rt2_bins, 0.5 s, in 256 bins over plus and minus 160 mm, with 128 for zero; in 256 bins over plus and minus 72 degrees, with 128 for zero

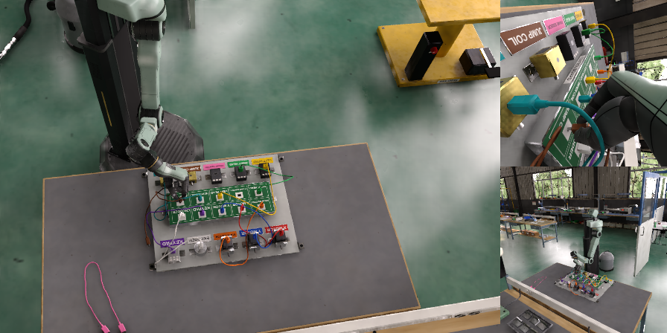R 433 -454 870, 39 -49 -78, 83 55 7, 0, tips 16 43 149, 21 69 152, 8 54 75, -14 52 67. Base. Camera 902 -1220 2754, -13 47 -87, 92 39 8

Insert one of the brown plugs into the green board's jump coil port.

0 129 126 127 128 128 128 255 128 122 130 127 133 130 128 128 128 128 128 128 128 128 128
